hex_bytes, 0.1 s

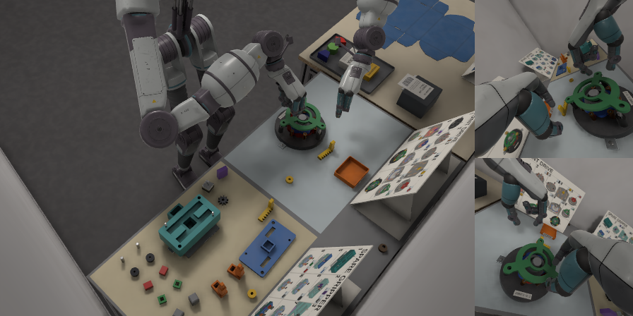R 220 1272 1064, 2 100 -1, 61 -3 -79, 19, tips 22 30 152, 23 85 154, 8 54 92. L 397 1272 1065, -9 97 -24, 32 25 91, 25, tips 21 -26 153, 22 -86 154, 9 -54 93. Base. Camera 2249, 2 83 56, 100 -3 0

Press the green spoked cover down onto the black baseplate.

7D08138008027FD858DDD80783A7F98077CE7FA80080080083779F8207AE80186DCF980081B7FD800800800800800800800800800
